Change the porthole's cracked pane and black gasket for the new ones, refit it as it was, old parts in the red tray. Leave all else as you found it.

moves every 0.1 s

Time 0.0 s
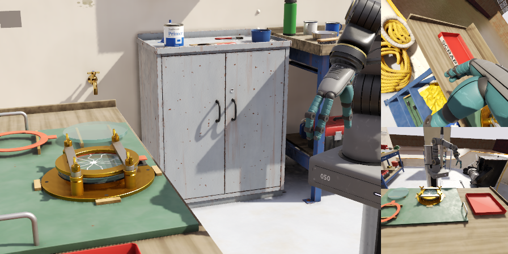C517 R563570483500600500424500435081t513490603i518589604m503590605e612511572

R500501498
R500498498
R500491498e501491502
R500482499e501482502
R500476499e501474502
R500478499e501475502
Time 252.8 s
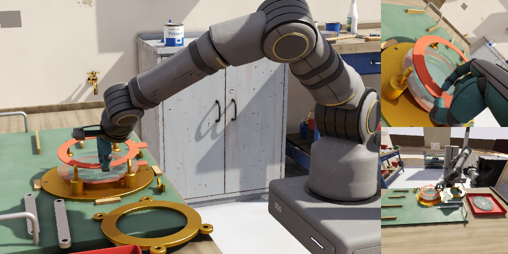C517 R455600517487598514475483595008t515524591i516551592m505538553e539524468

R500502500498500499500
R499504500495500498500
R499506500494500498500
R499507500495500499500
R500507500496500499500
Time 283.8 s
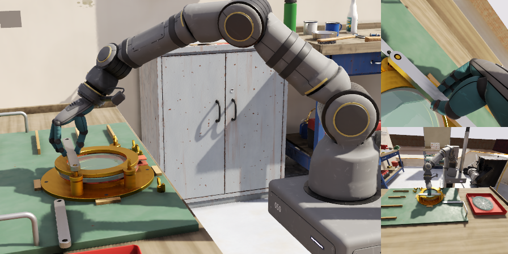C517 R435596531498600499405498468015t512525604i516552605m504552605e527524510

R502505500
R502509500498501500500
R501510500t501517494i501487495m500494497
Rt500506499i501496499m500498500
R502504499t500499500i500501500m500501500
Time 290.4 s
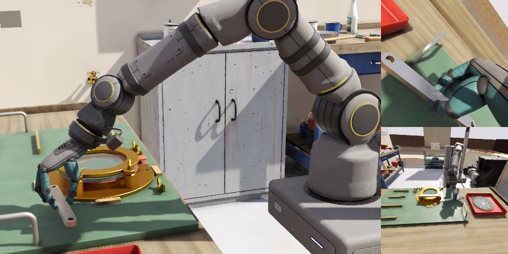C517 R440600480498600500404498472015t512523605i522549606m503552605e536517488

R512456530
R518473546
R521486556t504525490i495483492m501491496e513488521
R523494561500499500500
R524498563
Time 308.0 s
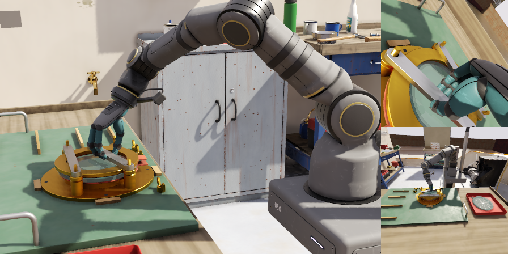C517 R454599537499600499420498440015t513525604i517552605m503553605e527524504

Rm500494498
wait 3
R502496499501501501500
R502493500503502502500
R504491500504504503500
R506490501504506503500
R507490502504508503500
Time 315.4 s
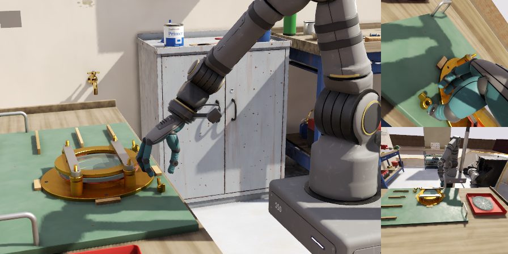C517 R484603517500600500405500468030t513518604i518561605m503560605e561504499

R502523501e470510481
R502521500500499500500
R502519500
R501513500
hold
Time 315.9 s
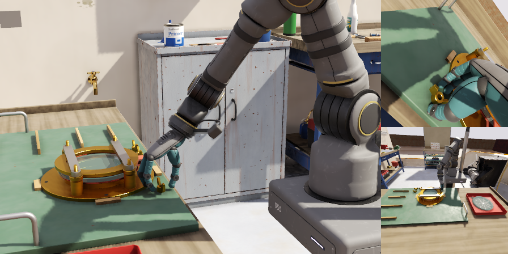C517 R485611517500600500406500467030t513518604i518561605m503560605e551508493

R501502499
Rt500502500i500498500m500498500
Rt500504500i500496500m500496500
Rt500504500i500496500
Rt500504500i500496500m500496500
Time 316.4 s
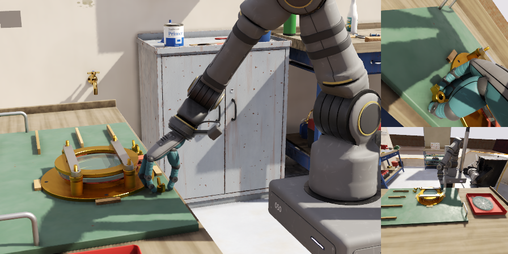C517 R485611517500600500406500467023t513521604i518557605m503557605e551508493

Rt500504500i500496500m500496500
Rt500504500i500496500m500496500
Rt500504500i500495500m500496500
Rt499504500i500495500m500496500
Rt499504500i500495500m500496500
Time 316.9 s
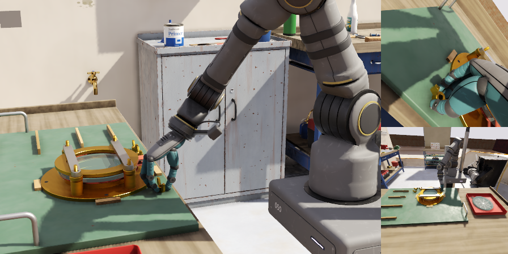C517 R485611517500600500406500467013t513526605i518551605m503551605e551508493

Rt500499500i500499500m500498500
Rt501506498i500497498
Rt502513496i500494497m501498498
Rt502517494i499491497m501496498
hold
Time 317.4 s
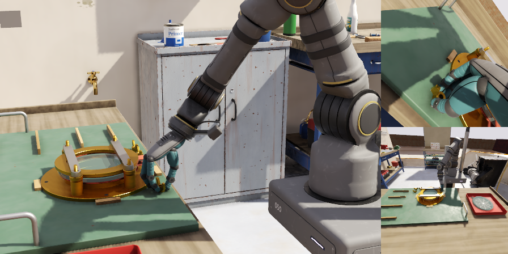C517 R485611517500600500406500467010t513528604i517550605m504551605e551508493

Rt501514495i499491497m500494498
Ri500490496
hold
hold
R501488500
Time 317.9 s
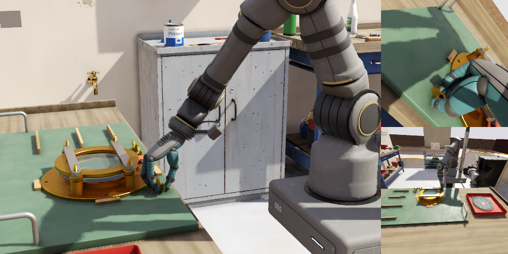C517 R485611517500600500406500467009t513528604i518549605m503551605e551508493

R501474499
R501458499
R500449499500499500500
R491451501500496500500
R479457503500493501500
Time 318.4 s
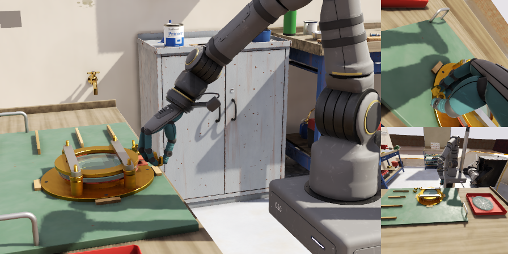C517 R483595517500600499407500465009t513528604i518549605m503551605e565503501

R468471504500489501500
R462485504500487502500
R465499502499488502500
R473508502499490502500
R485508501
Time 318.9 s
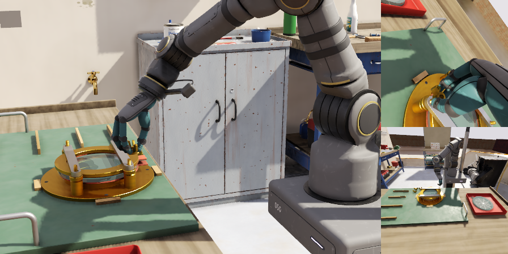C517 R470590518499600499412498452009t513528604i518549605m503551605e550508493

R494505500
R499502499
hold
hold
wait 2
R501500499500500501500
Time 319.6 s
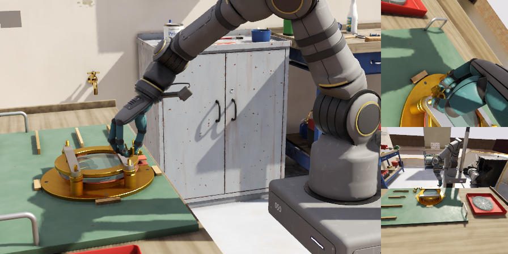C517 R468592519498600499414497450009t513528604i518549605m503551605e547510493

R501501499
R502502499501500501500
R502503500i499492497m500493497
R502504499
R501504499
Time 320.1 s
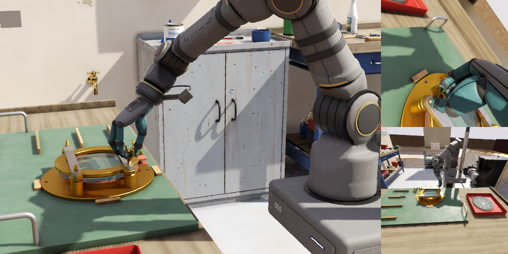C517 R468593519497600499414497450009t513528604i518549605m503551605e546510493

R501504499
hold
hold
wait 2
R502502499
R502504499500501500500
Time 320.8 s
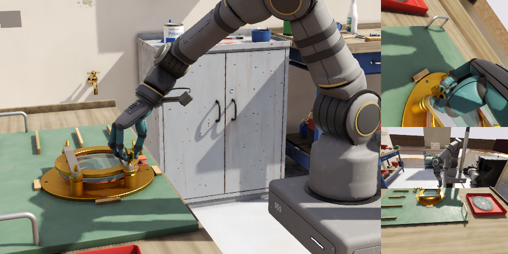C517 R468594519497600499414497450009t513528604i518549605m503550605e546510493

R501504499500508500500
R501503500500515501500e506498494
R501501499500521501500
R501500499500523501500t501510497i500494498m501495498
R501499499500518500500t500503499i500498499m500498499
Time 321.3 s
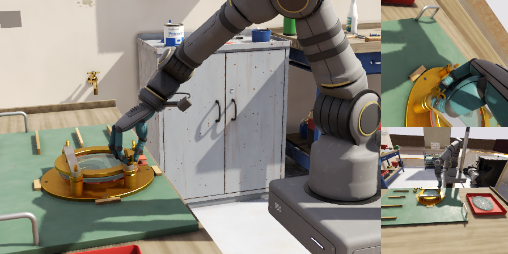C517 R468596519496600500407497464009t513528604i518549605m503551605e549509491

Rt500499500i500501500m500501500
Rt501499500i500502500
Rt501499500i500502500m500501500
Rt501498500i500503500m500502500
Rt500494500i500506500m500506500
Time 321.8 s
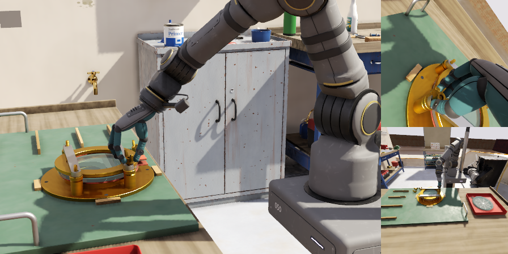C517 R468596519497600500403497476014t513526604i518552605m503553605e551508490

Rt500492500i500508500m500508499
Rm500506500
Ri500504500m501503500
hold
hold
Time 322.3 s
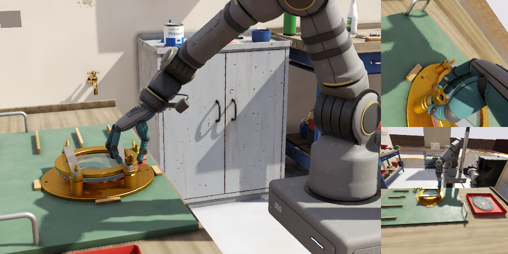C517 R468596518497600500403497476029t513518604i518560605m504560605e551508490

R501486504
R500474511
R499472529500499500500
R498480547500499499500
R498490561500499499500
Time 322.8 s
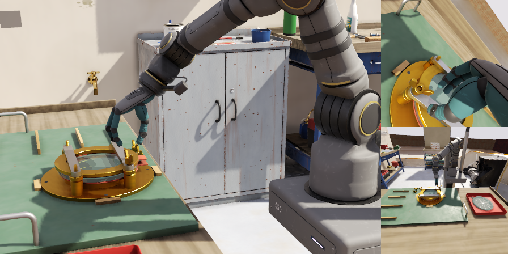C517 R467588528497600500403497475030t513518604i518560605m504560605e550508492

R497496567500498499500e457521516
R497499568500498499500e456525523
R497500569e457528530
R497500569500499499500e462529537
R497500570500499499500e467531543
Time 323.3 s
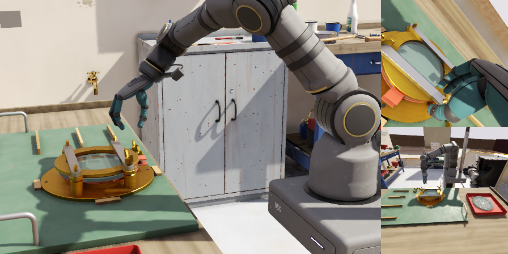C517 R466587556499600500404499473030t513518604i518560605m504560605e534517502

R497500569e472534549
R498503568500498499500e478537553
R499513558e483537550
R500526546
R500533528
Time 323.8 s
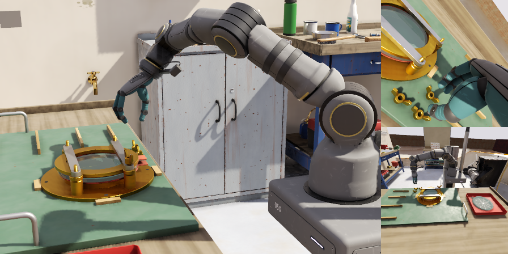C517 R464592580501600499404500471030t513518604i518560605m504560605e525531520

R500533515
R501523505
R501512501
hold
hold
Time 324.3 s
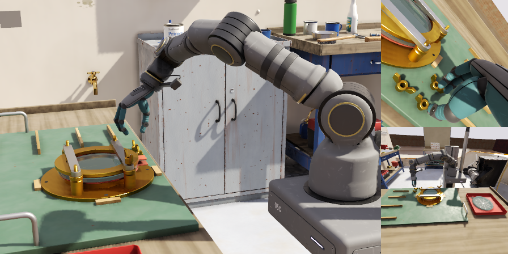C517 R464600582500600500404500471030t513518604i518560605m504560605e524535525

hold
R502508499501498500500
R503517500501496500500
R503522500
R503522500500497501500
R502521499
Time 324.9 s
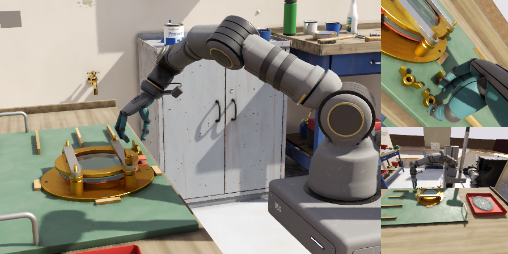C517 R465606582500600500405500468030t513518604i518560605m504560605e523538526

R502519499
R502514499
hold
hold
Rt500502500i500499500m500497500
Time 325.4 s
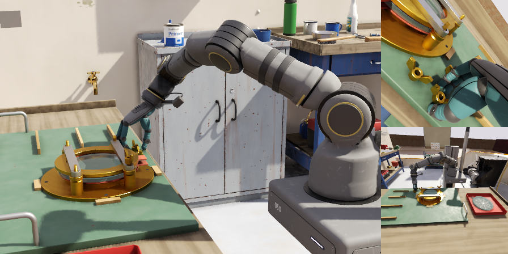C517 R465611582500600500406500467030t513518604i518560605m504560605e523540527

R501499499t500504500i500497500m500495500
hold
Rt500504500i500497500m500495500
Ri500497500m500495500
Rt500503500i500497500m500495500
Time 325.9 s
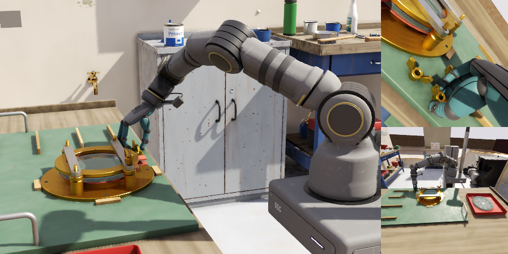C517 R465611582500600500406500467020t513523604i518556605m504554605e523540527

Rt499503501i500497501m500495500
Ri500497501m500495500
Rt500504500i500496500m500495500
Rt500500499i500494500m500500499
Ri500494499
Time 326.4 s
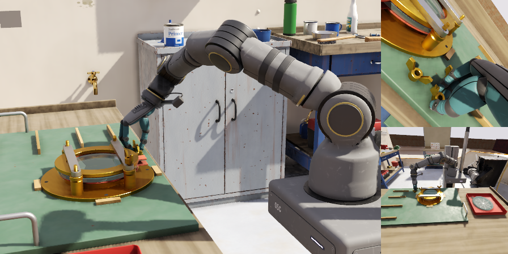C517 R465611582500600500406500467013t513525605i518551606m504550606e523540527

Ri500494500
Rt500504499i500498499m500499499
Rt501510498i499497498m500497499
Ri499497498
hold
